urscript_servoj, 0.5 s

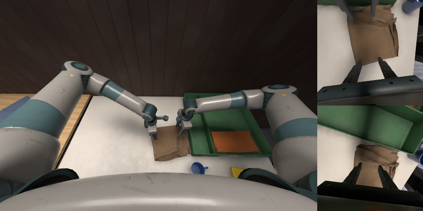R joints 69 39 -108 120 65 -68 -11, 417 -142 107, -9 9 -99, -99 -14 7, 62. L joints 80 17 -123 118 -116 58 27, 394 24 106, -6 -9 -99, -99 -12 7, 62. Torso joints 880. Base. Head 0 54. Camera 129 -1 815, 58 0 -82, 0 -100 0
servoj([1.2054, 0.6721, -1.8767, 2.0870, 1.1285, -1.1864, -0.1935]) # right
rq_move(131) # right
servoj([1.3978, 0.2926, -2.1496, 2.0509, -2.0267, 1.0091, 0.4670]) # left
rq_move(132) # left
set_torso([0.880])
set_base([0.000, 0.000, 0.0000])
set_head([-0.0014, 0.9505])

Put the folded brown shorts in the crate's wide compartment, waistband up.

servoj([1.1946, 0.6027, -1.8707, 1.8287, 1.2847, -1.1580, -0.3845]) # right
servoj([1.3757, 0.2817, -2.1582, 1.8028, -1.7951, 0.9118, 0.1433]) # left
set_base([0.000, 0.000, 0.0001])
